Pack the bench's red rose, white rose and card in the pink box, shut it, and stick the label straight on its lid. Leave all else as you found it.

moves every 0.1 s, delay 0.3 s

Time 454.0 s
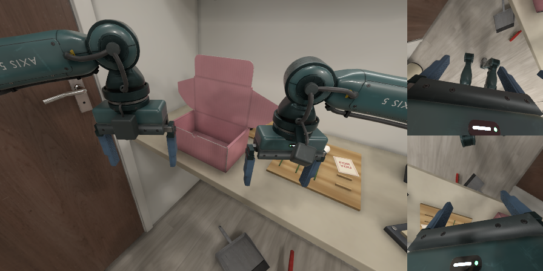C533 R537574316499600500400499501110e607530288 L469563319500600501600500498110e399519292

hold
R500498500 L500498500
R500492500e500492500 L500492500e500492500
R500484500e500484500 L500484500e500484500
R500478500e500478500 L500478500e500478500
R500474500e500476500 L500474500e501476500
R500474500e500476500 L500474500e501476500
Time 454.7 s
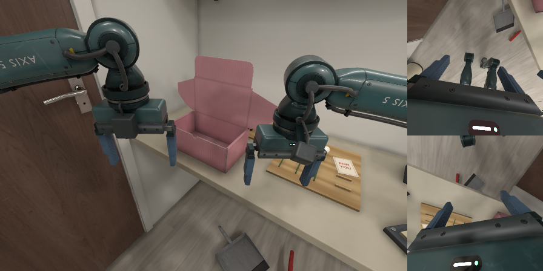C533 R537573316500600500400500501110e607531288 L469562319500600501600500498110e399520291

R500475500e500477500 L500476500e500477500
R500478500e500478500 L500478500e500478500
R500479500e500478500 L500478500e500479500
R500479500e500479500 L500479500e500479500
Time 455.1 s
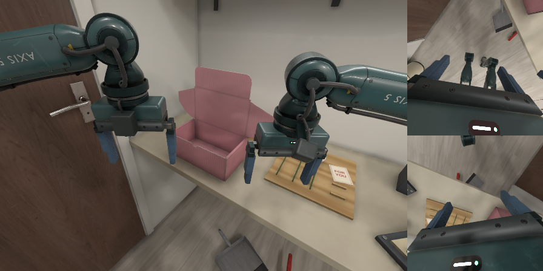C533 R537572316500600500400500501110e607529288 L469561319500600501600500498110e400518292

R500479500e500479500 L500480500e500479500
R500480500e500479500 L500481500e500479500
R500484500e500481500 L500484500e499481500
R500491500e501487500 L500490500e499486500
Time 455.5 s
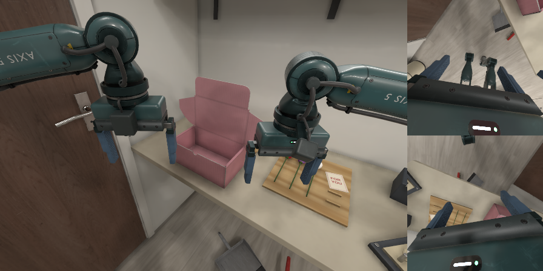C533 R537572316500600500400500501110e607530288 L469561319500600501600500498110e400519292

hold
hold
hold
hold
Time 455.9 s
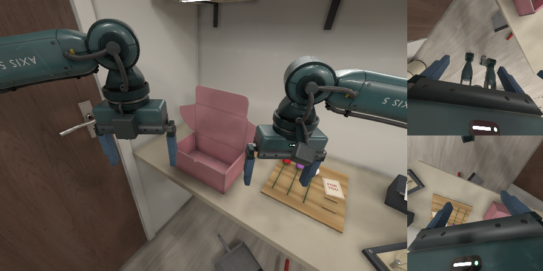C533 R537574316499600501400499501110e607530288 L469562319500600501600500498110e399519292

hold
B503502497
B512506487
B524513473
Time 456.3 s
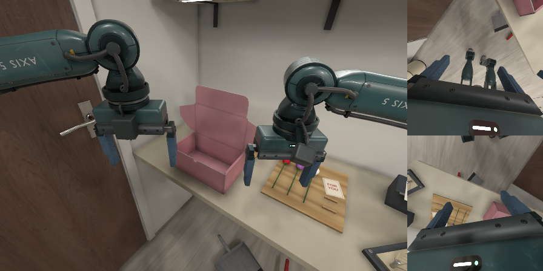C533 R537574316499600500400499501110e607530288 L469563319500600501600500498110e399519292

B537519460
B547524450
B553526444
B555527441
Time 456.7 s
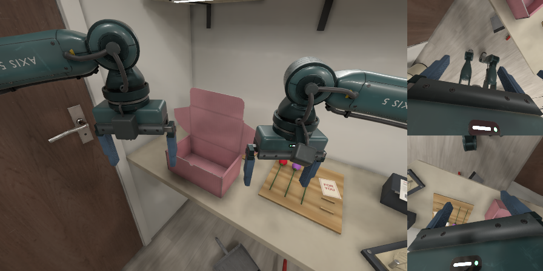C533 R537574316499600501400499501110e607530288 L469562319500600501600500498110e399519289

B553526442
B547524448
B540520456
B529515468
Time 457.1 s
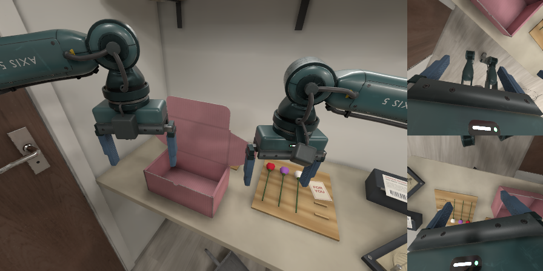C533 R537574316499600500400499501110e608530287 L469562319500600501600500498110e400519286

B516508482
hold
hold
hold
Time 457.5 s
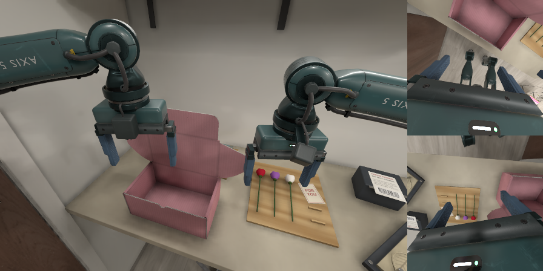C533 R537574316499600500400499501110e607530287 L469563319500600500600500498110e400518289

hold
hold
hold
hold
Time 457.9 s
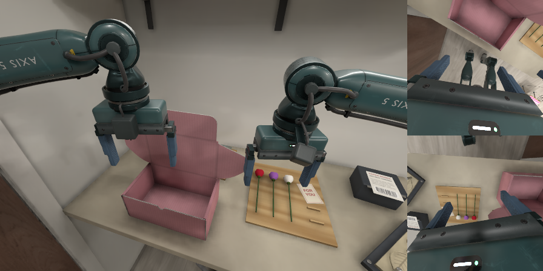C533 R537574316499600500400499501110e607530288 L469562319500600501600500498110e399519292

R508504518502502500460 L480502509500503500460
R517510536504504499460 L460505517500505500460
R519519543504505499460 L451511521500507500460
R516525542504505499460 L452514520500509500460
R515530541505506499460 L453517520499510500460e479513483
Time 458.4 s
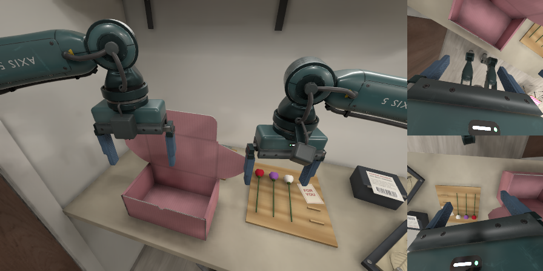C533 R537574316499600501400499502110e607530288 L468562319500600501600500498110e398520291

R513531540505505499462 L454519520499510500460
R512533540505505499500 L454522520500510501500
R510534539505505499500 L456524519500509501500
R509535538505505499500e488512510 L458527518500507500500
